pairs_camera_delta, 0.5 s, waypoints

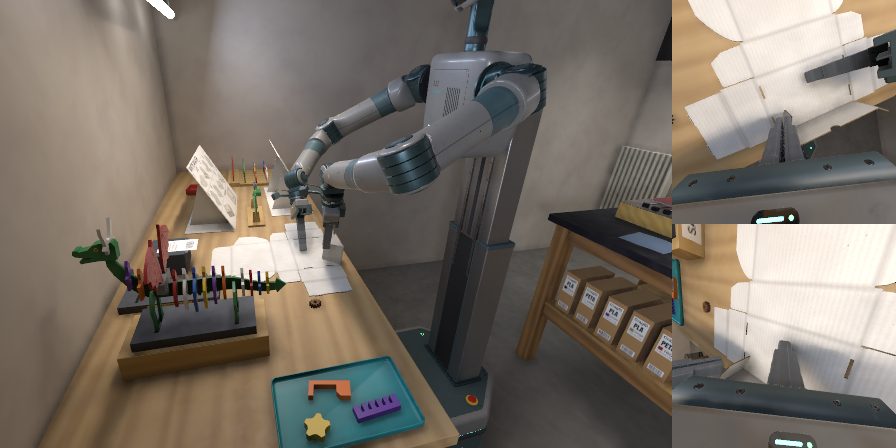R -119 86 1236, 12 98 -16, -27 19 95, 0. L -32 66 1132, -10 79 60, -5 -61 79, 3. Base. Camera 1478, 4 -91 -40

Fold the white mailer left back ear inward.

R: position x=+6 y=+8 z=+3 rotation rx=+0.5 ry=+0.0 rz=-0.7 | L: position x=-7 y=-12 z=-23 rotation rx=+0.7 ry=-2.2 rz=-1.8 grip=+3 | base forward=+0 left=+0 turn_left=+0.0
